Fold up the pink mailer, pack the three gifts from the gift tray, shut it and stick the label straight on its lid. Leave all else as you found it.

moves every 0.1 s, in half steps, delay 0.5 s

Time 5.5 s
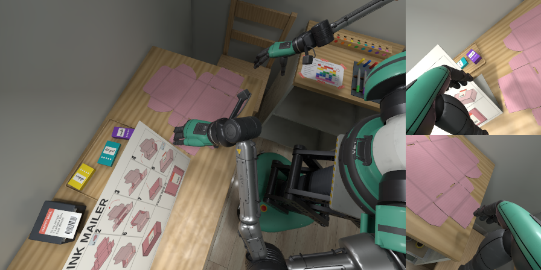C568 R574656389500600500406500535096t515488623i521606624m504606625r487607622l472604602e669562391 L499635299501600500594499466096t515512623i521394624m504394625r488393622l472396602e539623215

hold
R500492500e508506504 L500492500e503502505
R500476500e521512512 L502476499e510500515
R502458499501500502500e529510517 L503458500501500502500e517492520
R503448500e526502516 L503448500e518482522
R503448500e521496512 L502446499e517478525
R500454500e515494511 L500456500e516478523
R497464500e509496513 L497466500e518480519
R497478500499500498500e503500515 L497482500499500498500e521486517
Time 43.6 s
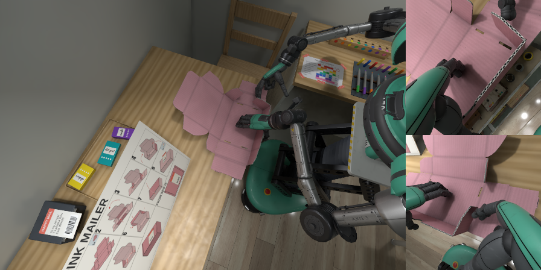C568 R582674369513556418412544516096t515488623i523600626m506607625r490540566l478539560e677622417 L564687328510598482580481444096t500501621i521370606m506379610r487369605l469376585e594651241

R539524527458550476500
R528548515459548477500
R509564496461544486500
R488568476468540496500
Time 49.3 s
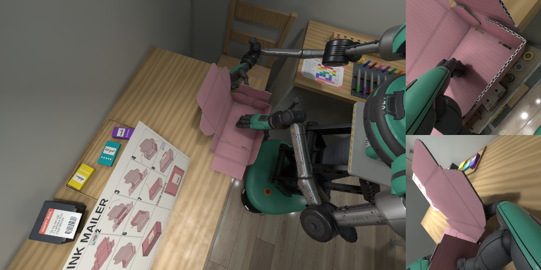C568 R542671370507511401403524496075t515511624i524606624m506595625r490540566l478539560e641641398 L564687328510598482580481444096t500501621i521370606m506379610r487369605l469376585e594651241

R504496492505510494500t501508498i500490495r500500497l500500498
R499494488507510495500t501512498i500488495m500475494l500500498
R500494486505510497500t500505501i500495498m500479496r500501497l500500498
R499494481505510497500t500499503i501502500m500483497r500501497l500501498
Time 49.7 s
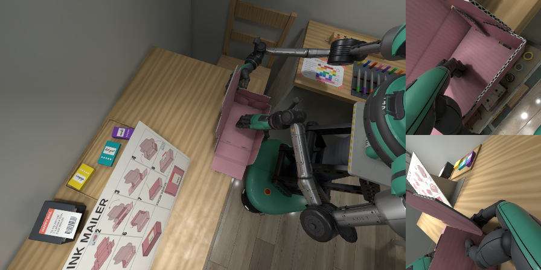C568 R545671369504513401404528500023t517544617i522584629m506580624r490540563l479539557e647642399 L564687328510598482580481444096t500501621i521370606m506379610r487369605l469376585e594651241

R498500477503510498500t501494504i501508501m499488497l500501498
R496508473502508499500t501491505i501507501m500491498r500501498
R496512473500508497500t501489505i500505500m500493498l500501499
R496516473500508497500t500489504i500503500m500495499r499502500l500501500
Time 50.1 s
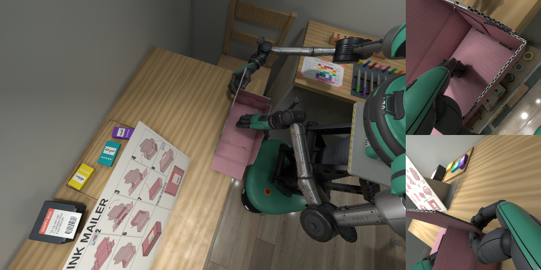C568 R546670368497518402406531509004t517553615i522570625m506574625r490540560l479539554e653642401 L564687328510598482580481444096t500501621i521370606m506380610r487369605l469376585e594651241

R496520473500508500500t498490504m500497500r499501501l500500501
R495524476t497491503i500502500r500500503l501499502
R496526481500504500500t497492503m500498500r500499503l501499503
R497526485500504500500r500499504l501499503
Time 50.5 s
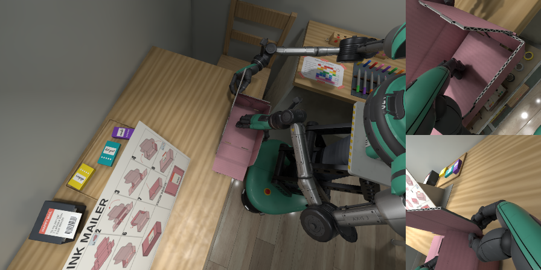C568 R545670367488521403407532518007t516551618i523574625m506570625r490541557l479540552e657642402 L564687328510598482581481444096t499501621i521370606m505383611r487369605l469376585e594650241

R499520488t496496501i500501500l500500503
Rr500500503
R500512493l500500502
Rr500500502
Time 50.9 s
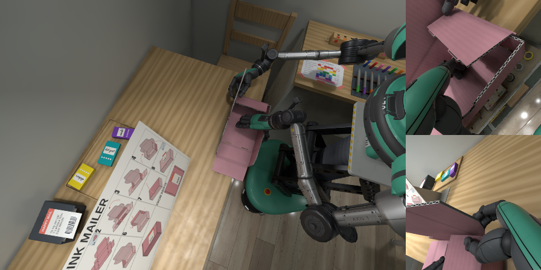C568 R544672364482521404408531524016t519542622i523577625m507569625r490542558l478541552e658643400 L564687328511598482581481444096t499501621i521370606m505383611r487369605l469376585e594651241

R501510494t495498501
Rl501500501
hold
R498514494i500501500r500500501
